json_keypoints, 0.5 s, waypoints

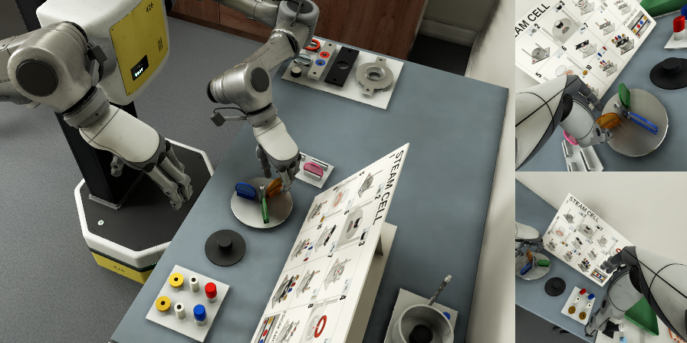R 461 -475 307, 0 0 -100, 100 0 0, 104, tips 9 -10 133, 25 112 135, 7 113 135, -11 113 131. L 584 -222 56, 3 -1 -100, -89 45 -3, 23, tips 14 -23 134, 16 -78 135, 7 -47 77, -11 -44 69. Camera 795 -841 933, -23 57 -79, 92 40 1
{"right": {"points": [461.7, -475.1, 427.0, 399.6, -474.7, 307.1, 523.3, -474.7, 306.9], "thumb": [8.8, -9.9, 133.1], "index": [24.9, 112.2, 134.9], "middle": [6.5, 112.7, 135.4], "ring": [-11.4, 113.1, 131.4]}, "left": {"points": [580.2, -220.6, 175.8, 564.5, -212.3, 55.2, 603.4, -231.7, 56.6], "thumb": [14.1, -23.2, 134.1], "index": [16.2, -78.3, 135.0], "middle": [7.1, -47.5, 76.7], "ring": [-10.7, -44.2, 69.5]}}

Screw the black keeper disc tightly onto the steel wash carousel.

{"right": {"points": [461.7, -475.1, 427.0, 399.7, -474.7, 307.1, 523.4, -474.7, 306.9]}, "left": {"points": [580.6, -221.0, 186.7, 562.6, -211.5, 66.0, 606.0, -233.1, 67.6], "thumb": [13.5, -20.1, 134.1], "index": [16.3, -81.2, 135.0], "middle": [7.1, -46.6, 79.8], "ring": [-10.7, -43.8, 71.0]}}
